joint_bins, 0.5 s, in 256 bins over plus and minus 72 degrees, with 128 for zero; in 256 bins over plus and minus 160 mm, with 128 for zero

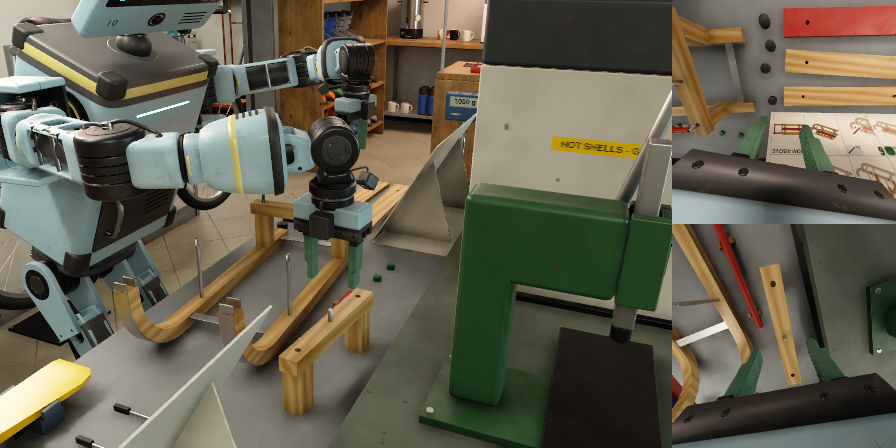R joints 115 27 -88 59 -89 94 -53, 638 -238 1006, 0 1 -100, 100 -9 0, 62. L joints 118 64 -82 111 97 -101 33, 449 338 1051, 0 -1 -100, 24 97 -1, 45. Torso joints 442. Base. Camera 973 -1022 1436, -36 85 -38, 92 39 1

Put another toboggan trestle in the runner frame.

126 127 128 126 127 126 128 143 128 128 128 128 128 128 128 105 128 128 128 128
